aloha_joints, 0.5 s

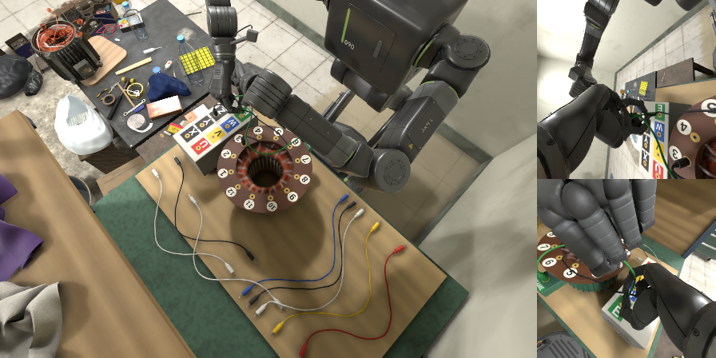R joints 108 62 -103 123 -97 45 -125, 435 -134 168, -14 38 -91, 95 31 -1, 0, tips 16 35 107, 23 54 109, 7 45 63, -10 43 56, -22 42 51. L joints 83 12 -55 86 106 -80 -76, 436 -102 251, 27 -43 -86, 76 64 -8, 0, tips 18 -40 106, 19 -51 107, 7 -45 63, -10 -43 56, -22 -42 51. Torso joints 262. Base. Camera 687 294 832, -23 -29 -93, -74 67 -2
[1.442, 0.208, -0.967, 1.508, 1.851, -1.399, -1.324, 0.00, 0.018, -0.040, 0.106, 0.019, -0.051, 0.107, 0.007, -0.045, 0.063, -0.010, -0.043, 0.056, -0.022, -0.042, 0.051, 1.893, 1.081, -1.795, 2.140, -1.684, 0.792, -2.178, 0.00, 0.016, 0.035, 0.107, 0.023, 0.054, 0.109, 0.007, 0.045, 0.063, -0.010, 0.043, 0.056, -0.022, 0.042, 0.051, 0.262, 0.000, 0.000, 0.000]

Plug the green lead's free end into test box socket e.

[1.413, 0.210, -0.977, 1.510, 1.834, -1.387, -1.343, 0.00, 0.020, -0.057, 0.094, 0.023, -0.035, 0.095, 0.007, -0.045, 0.062, -0.010, -0.043, 0.056, -0.021, -0.041, 0.051, 1.858, 1.101, -1.807, 2.169, -1.798, 0.740, -2.138, 0.00, 0.018, 0.043, 0.103, 0.021, 0.045, 0.103, 0.007, 0.045, 0.063, -0.010, 0.043, 0.056, -0.021, 0.042, 0.051, 0.262, 0.000, 0.000, 0.000]
